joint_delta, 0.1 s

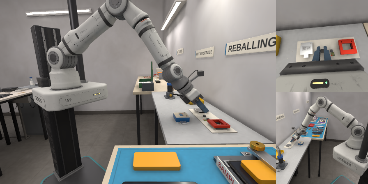R joints -26 53 95 -43 -13 -148, 685 348 841, 51 42 -75, 64 -77 0, 11. Torso joints 525. Camera 846 -276 1056, -66 72 -21, 75 67 -3

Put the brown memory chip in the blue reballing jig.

R511466550518484472499
